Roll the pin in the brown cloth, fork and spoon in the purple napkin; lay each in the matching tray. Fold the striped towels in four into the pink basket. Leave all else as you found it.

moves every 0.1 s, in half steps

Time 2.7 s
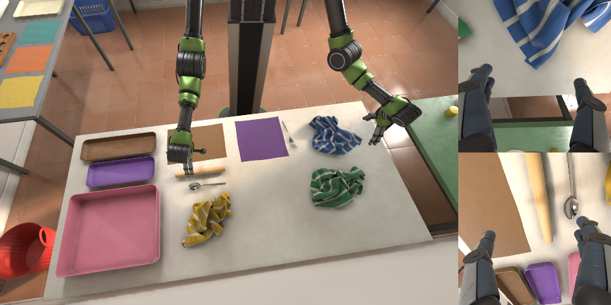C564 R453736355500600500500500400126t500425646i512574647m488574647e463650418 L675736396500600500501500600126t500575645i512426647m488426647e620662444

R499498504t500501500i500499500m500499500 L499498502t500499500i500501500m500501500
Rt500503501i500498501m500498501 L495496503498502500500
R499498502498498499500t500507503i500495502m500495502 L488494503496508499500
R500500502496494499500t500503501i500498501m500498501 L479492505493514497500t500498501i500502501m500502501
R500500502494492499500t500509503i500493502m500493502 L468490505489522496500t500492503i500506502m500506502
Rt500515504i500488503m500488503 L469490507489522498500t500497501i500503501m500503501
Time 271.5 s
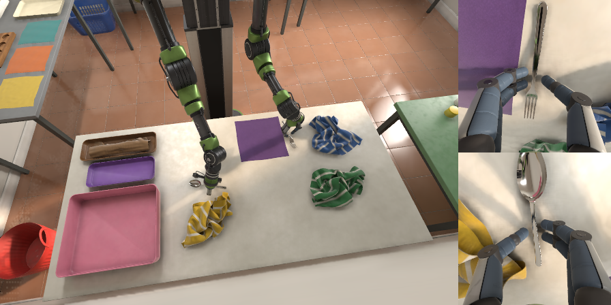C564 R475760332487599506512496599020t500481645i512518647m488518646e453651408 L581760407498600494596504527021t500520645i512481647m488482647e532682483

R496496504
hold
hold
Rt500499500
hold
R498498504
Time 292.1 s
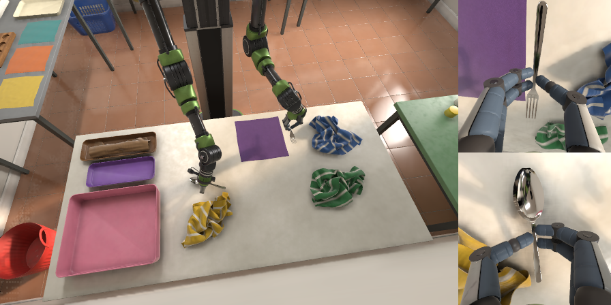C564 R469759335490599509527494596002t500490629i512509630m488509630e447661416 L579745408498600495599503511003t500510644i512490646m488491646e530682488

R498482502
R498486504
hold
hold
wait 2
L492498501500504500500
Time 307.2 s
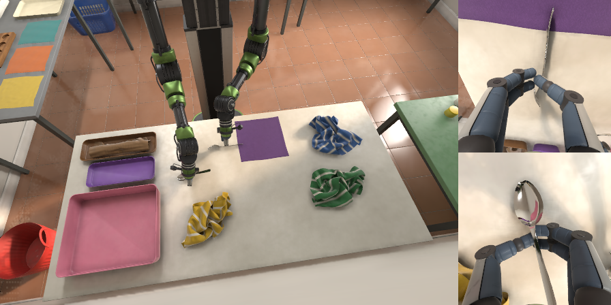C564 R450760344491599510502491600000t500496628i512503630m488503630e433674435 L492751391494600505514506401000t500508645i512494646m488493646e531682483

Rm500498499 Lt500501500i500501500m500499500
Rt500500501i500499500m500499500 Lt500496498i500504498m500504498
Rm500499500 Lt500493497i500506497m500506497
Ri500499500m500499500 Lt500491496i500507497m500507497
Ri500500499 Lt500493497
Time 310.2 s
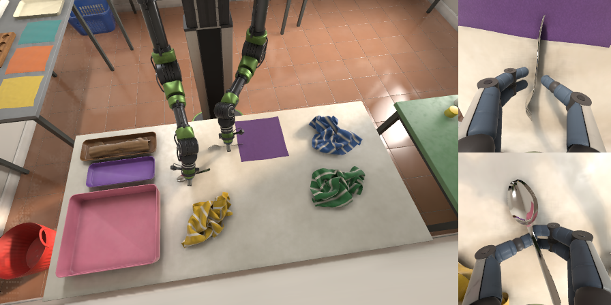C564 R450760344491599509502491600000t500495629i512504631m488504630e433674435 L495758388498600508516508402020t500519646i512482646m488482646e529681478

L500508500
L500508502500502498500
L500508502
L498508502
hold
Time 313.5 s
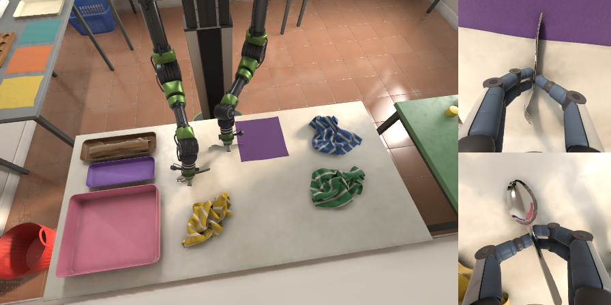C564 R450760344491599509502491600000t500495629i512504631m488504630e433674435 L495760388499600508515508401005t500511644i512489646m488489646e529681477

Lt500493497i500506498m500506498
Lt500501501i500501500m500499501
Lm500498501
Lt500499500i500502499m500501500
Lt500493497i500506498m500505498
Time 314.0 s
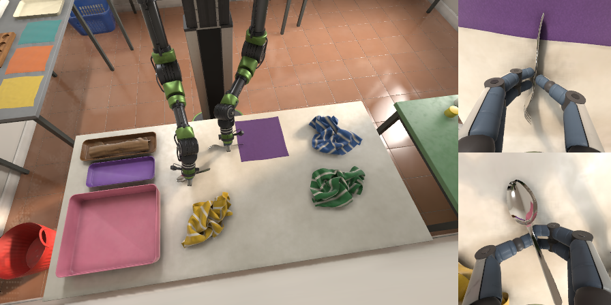C564 R450760344491599509502491600000t500495629i512504631m488504630e433674435 L495760388499600508515508401003t500510645i512491646m488489646e529681477

Lt500492497m500506498
Li500506498
hold
Li500506498m500505498
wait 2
L502488504
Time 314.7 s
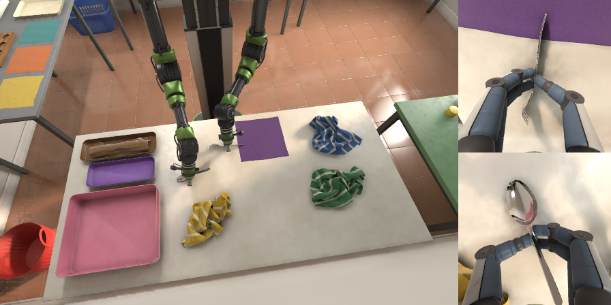C564 R450760344491599509502491600000t500495629i512504631m488504630e433674435 L495760388499600508515508401000t500508644i512492646m488491645e529681477

L509478505
L527476513496498500500
L548484521494496499500
L576490533488494497500
L594494539484492498500
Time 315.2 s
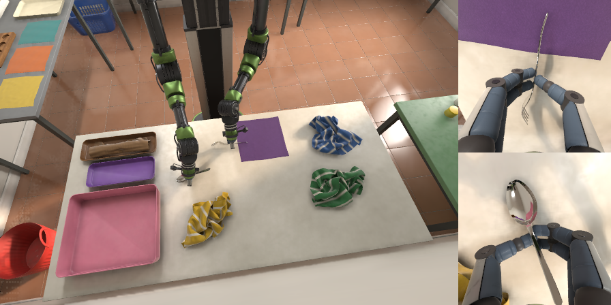C564 R450760344491599509502491600000t500495629i512504631m488504630e433674435 L502756390500600505517505401000t500508644i512493646m488491645e532682484

L603496542482492498500
L603498542480490496500
L601500540480490496500
L599502540480490496500
L596502539479492494500
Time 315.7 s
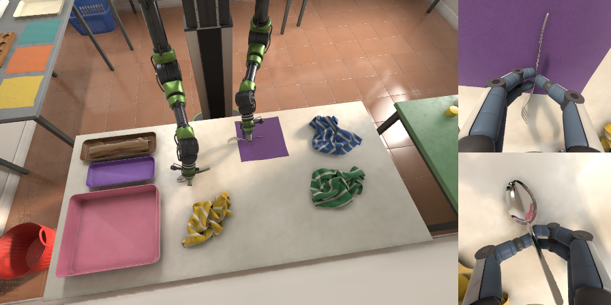C564 R450760344491599509502491600000t500495629i512504631m488504630e433674435 L524756398502600491523491403000t500508644i512493646m488491645e536680502

L592504539479492494500
L586506538479494494500
L576510535477496494500
L557514528479498494500
L538516520483498494500
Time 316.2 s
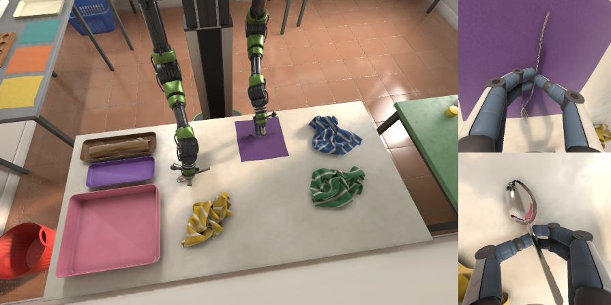C564 R450760344491599509502491600000t500495629i512504631m488504630e433674435 L541758405506597476526475407000t500508644i512493646m488491645e531676515

L521512512489500495500
hold
hold
hold
hold
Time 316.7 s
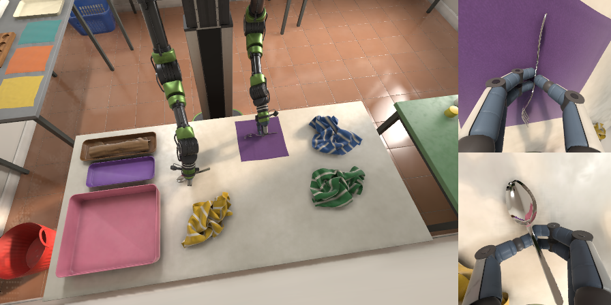C564 R450760344491599509502491600000t500495629i512504631m488504630e433674435 L544759406508595471526470408000t500508644i512493646m488492645e530676517

L498500504t500497499i500503499m500502499
Lt500500499i500500501m500500501
L499500506t500502500i500498500m500498500
L499500506t500500499i500499500m500499500
L499500508t500501500i500498499m500498499
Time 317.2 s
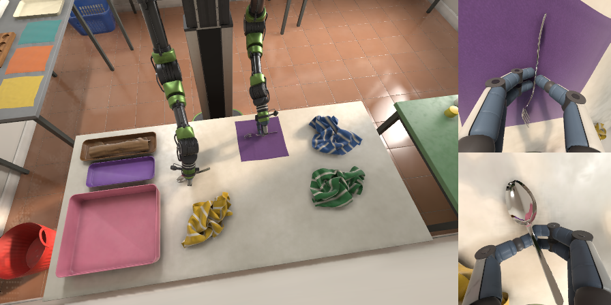C564 R450760344491599509502491600000t500495629i512504631m488504630e433674435 L544759407508595471526470408002t500510644i512491646m488491646e530675517

L499498508i500499500m500499500
Lt500508501i500493500m500493501
L497498506500498500500m500494501
Lt500510501i500491500m500492501
L498498504t500505501i500495501m500496501
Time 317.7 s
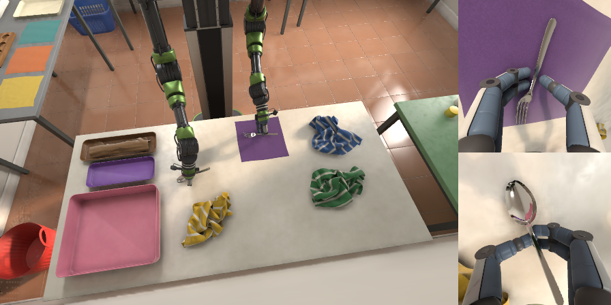C564 R450760344491599509502491600000t500495629i512504631m488504630e433674435 L544759408508596471526470408014t500516645i512486646m488485646e530675518

L498498504t500506501i500493501m500493501
Li500494501m500493501
Li500493500m500492500
Lt500502500i500494500
Li500494501m500494501
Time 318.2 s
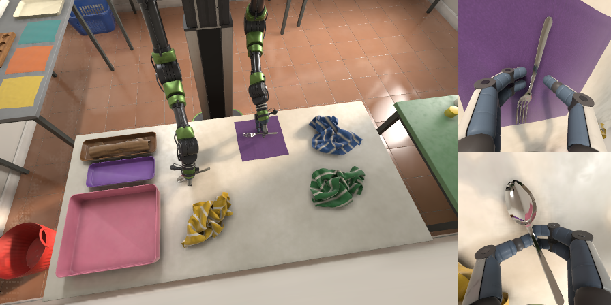C564 R450760344491599509502491600000t500495629i512504631m488504630e433674435 L543759408508596471527470408027t500523646i512479646m488478646e530675519

Lt500503500i500493501m500493501
L500500504i500493501m500493501
Lt500504500i500491501m500491501
L503496506504500500500i500492501m500492501
L503488506508500501500t500503500i500491501m500491501
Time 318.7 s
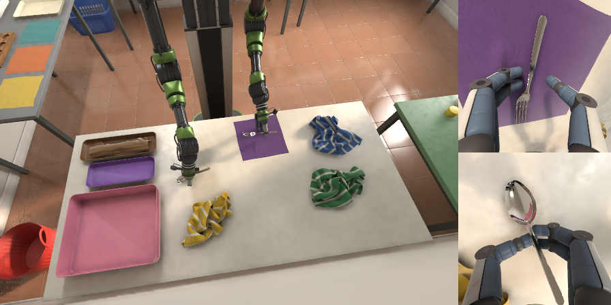C564 R450760344491599509502491600000t500495629i512504631m488504630e433674435 L544758409508596473527471408038t500527646i512472646m488472646e530675519

L507476505514500503500
L506466503519500506500i500497501m500497501
L506464501519500506500i500503500m500503500
L504470502517500504500i500505500m500505500
L502480502510502503500
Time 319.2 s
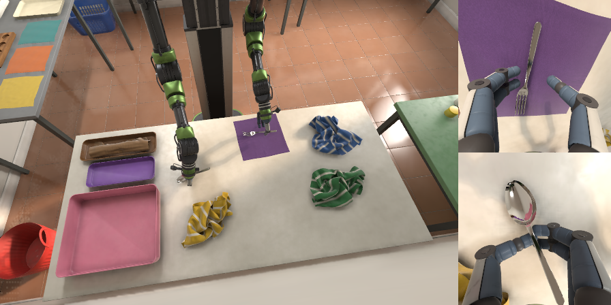C564 R450760344491599509502491600000t500495629i512504631m488504630e433674435 L545752409505599484528484405042t500529646i512470647m488470647e529675517

hold
hold
hold
hold
R500500502500500498500 L504496504500498500500
R498504502 L509494505502496502500t500501500
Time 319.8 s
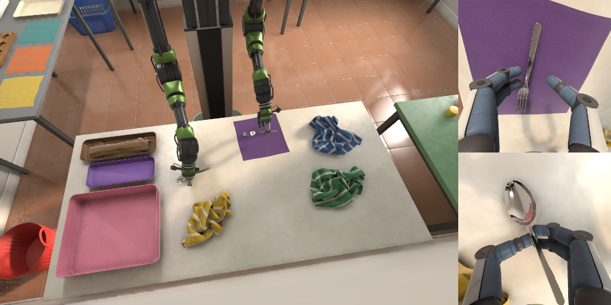C564 R450760344491599509502491600000t500495629i512504631m488504630e433674435 L545752409504599486527485405040t500529646i512472647m488471647e528676517

R498506502500500496500 L517492506504494502500
R498508502499500494500 L525488510504492504500i500500499
R500510502499500492500 L531486511504490504500
R498510502499500492500 L533486511504488504500t500501500i500499500m500499500
R498508502 L535486511506488503500i500499500
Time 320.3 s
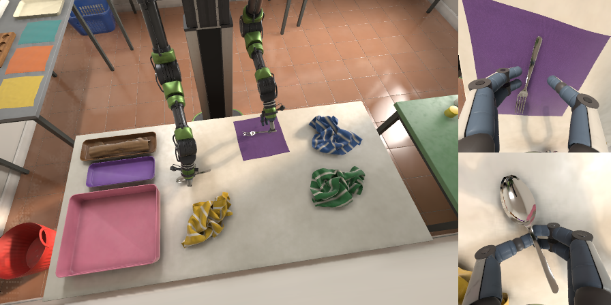C564 R450762344495599509501491600000t500495629i512504631m488504630e432674435 L550750411503599489532488406041t500530646i512472646m488471647e525676516

R498506502497502494500 L535486511506490501500
R500504502 L535486513506490501500i500499500
R500504502498500496500 L535488513504488502500
R500502502t500499500i500500499m500500499 L533488513504488502500
R500502502500500498500t500497500i500503500m500503500 L533490511504488502500t500501500
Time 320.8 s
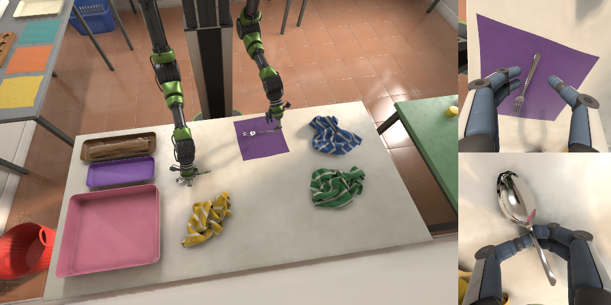C564 R450763344498600508501492600000t500495629i512504630m488504630e431675435 L558747413501600493541493409043t500530646i512471647m488471647e522676513

Rt500494500i500506500m500506500 L531492511504488500500
R500500502 L521494508
Ri500504500 L511496505502494500500
hold
Rm500501500
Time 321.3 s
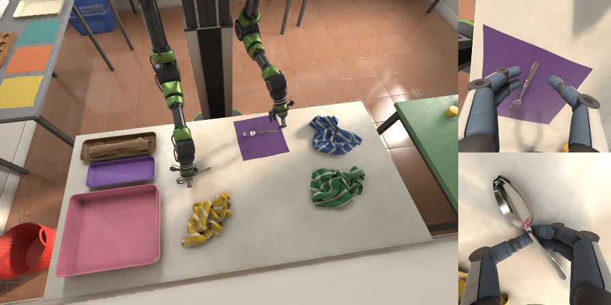C564 R450764344498600508502492600003t500489629i512510630m488510631e431675435 L562746414501600495546495412043t500531646i512471647m488471647e521677512

hold
hold
L504500502500496500500
Rt500498500i500502500m500501500 L508498503500490502500
L517496506500480502500
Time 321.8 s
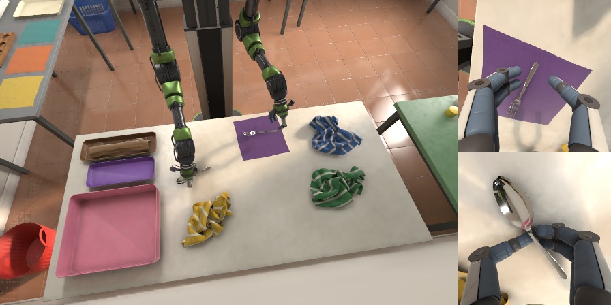C564 R450764344498600508502492600004t500489629i512510630m488510631e431675435 L562746414501600495548495413043t500531646i512471647m488471647e521677511

Rt500497500i500502500m500502500 L523496510502472502500
L531494511502466502500
Rt500498500i500502500m500503500 L537494512502462502500
Rm500502500 L544494514502460502500
Rt500498500i500503500m500503500 L548494515504460502500i500499500m500499500
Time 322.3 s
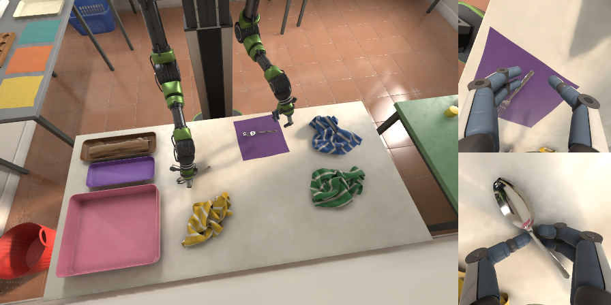C564 R450764344498600508502492600010t500486629i512513630m488513631e431675435 L569745416500600497568497426043t500531646i512471647m488471647e520678509

R498498502500500498500 L554494517504462502500
Rt500498500i500503500 L558494518504462500500
L561496522504462500500
Rt500498500m500501499 L560494520502464500500t500501500i500499500m500499500
L552496519502470500500
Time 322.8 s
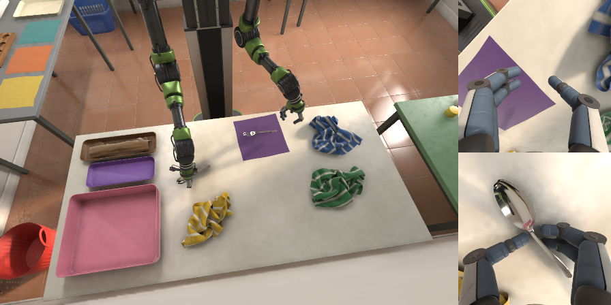C564 R450764344499600508502492600015t500483629i512516631m488515631e431675436 L580744419500600499584500446044t500531646i512470647m488470647e521679502

Rm500501500 L540496514502478500500
L523498510
L511498505
hold
hold
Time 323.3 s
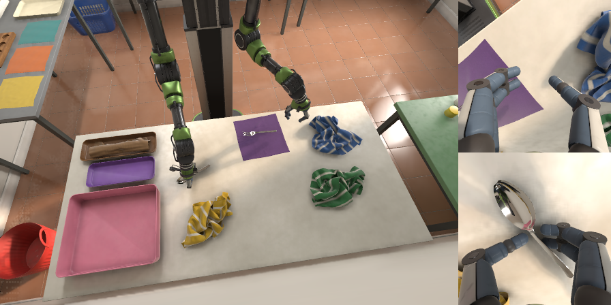C564 R450764344499600508502492600017t500482629i512516631m488516631e431675436 L587744421500600500590500457046t500532646i512469647m488469647e521680499

hold
hold
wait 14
R500498496498502500500t500499500i500501500m500501500
R501498490498504500500t500498500i500502500m500502500
R502498484498506500500
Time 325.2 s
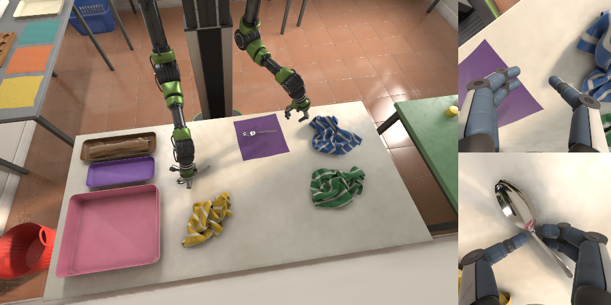C564 R450764343499600508503492600019t500481629i512517631m488518631e431675435 L586744421500600500590500457046t500532646i512469647m488469647e521680499

R502498480500508500500t500498500i500502500m500502500
R504498476500510500500i500502500
R503498474500510502500t500498500i500502500m500502500
R504498476500510502500
R504498478t500498500i500502500m500502499
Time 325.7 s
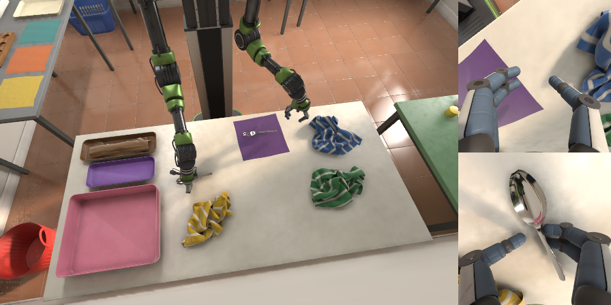C564 R451764338499600508510492599024t500479629i512520631m488520631e433671428 L587744421500600500590500457046t500532646i512469647m488469647e521680499

R502496484500504500500
Rt500498500i500502500m500502500
R497498508i500502500m500502500
R496500524
R496500524
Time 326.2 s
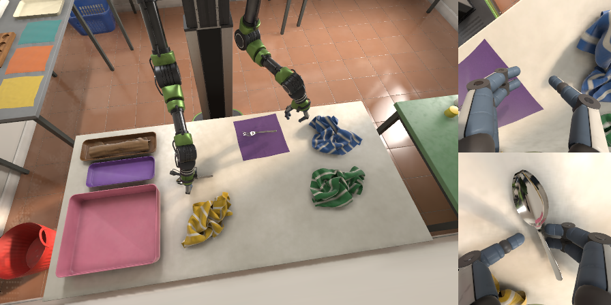C564 R451764338499600508511492599029t500477629i512522631m488522631e433671427 L587744421500600500590500457046t500532646i512469647m488469647e521680499

R498498516
hold
hold
hold
Ri500499500
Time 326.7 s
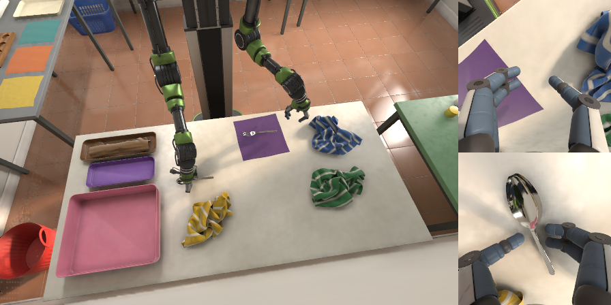C564 R450764339499600508511492599029t500477629i512523631m488523631e433672429 L587744421500600500590500457046t500532646i512469647m488469647e521680499

R500498502502496500500
R500498502504492500500t500502499i500498499m500498499
R500496502506488501500t500505498i500496499m500496499
R500496502508486501500t500507497i500495498m500495498
R500498502508484501500t500504498i500497499m500497499
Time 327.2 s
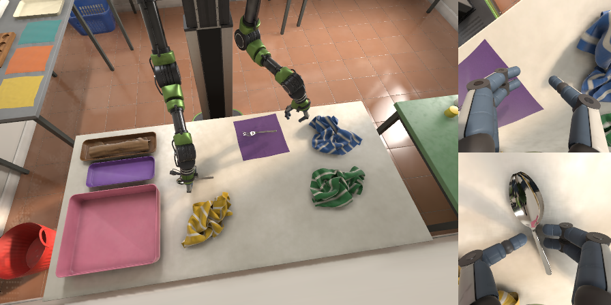C564 R451763340498599512504488599020t500482627i512518629m488519629e433671428 L586744421500600500590500457046t500532646i512469647m488469647e521680499

R500498504508484501500t500498502i500500501m500501501
R500498502508484501500t500499502i500499501m500499501
R500496502508486499500t500500502i500499501
R500496502508486499500t500501500i500499500m500499500
R500498504506488499500t500502501i500499501m500498501
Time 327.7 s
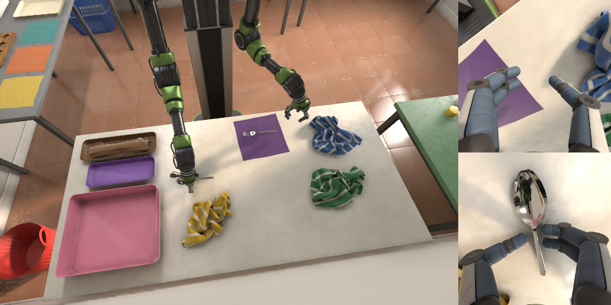C564 R451763340496599517494483598019t500481629i512517630m488518630e433669424 L587744421500600500590500457046t500532646i512469647m488469647e521680499

R500498504506492499500t500501500i500498500m500499500
Ri500499500
R500498502502498500500m500499500
hold
hold
hold
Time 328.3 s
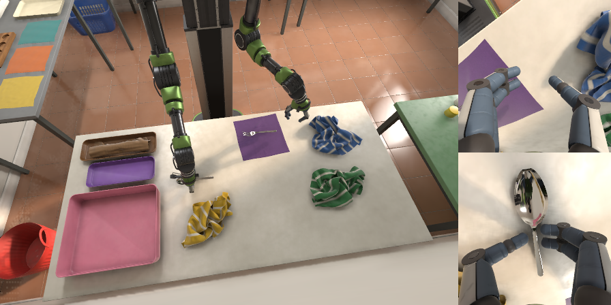C564 R451763340496598519490480598015t500483629i512515630m488516630e434669423 L586744421500600500590500457046t500532646i512469647m488469647e521680499

Ri500499500
Rt500503499i500498499m500498499
Rt500500501i500499500m500499500
Rt500502499i500498499m500498499
Rt500501501i500499501m500499501
Rt500502500i500499500m500499500
Rt500502501i500498501m500498501
Rt500501500i500499500m500499500
Rt500503498i500497499m500497499
Rt500501500i500499500m500499500
Rt500503499i500498499m500498499
Rt500499501i500500501m500500501
Rt500502499i500498499m500498499
Rt500500501i500499500m500499500
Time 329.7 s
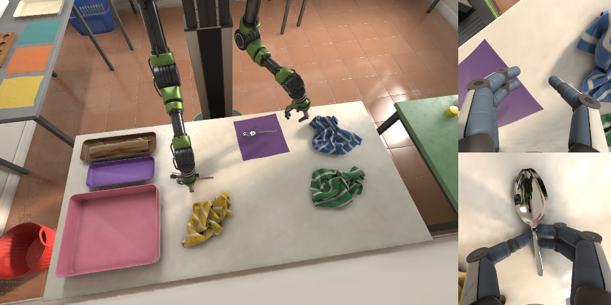C564 R451763340496598519490480598008t500487629i512512630m488512630e434669423 L586744421500600500590500457046t500532646i512469647m488469647e521680499

Rt500502499i500498499m500498499
Rt500499500i500500501m500500501
Rt500502499i500498499m500498499
Rt500500501i500500501m500500501
Rt500502499i500499499m500499499
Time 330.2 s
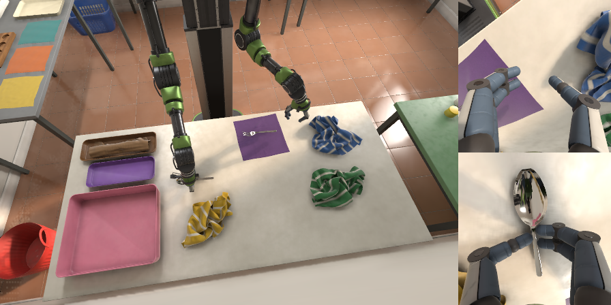C564 R451763340496598519490480598005t500488628i512510630m488511630e434669423 L586744421500600500590500457046t500532646i512469647m488469647e521680499

Rt500502499i500499499m500498499
Rt500503499i500498499
hold
hold
hold
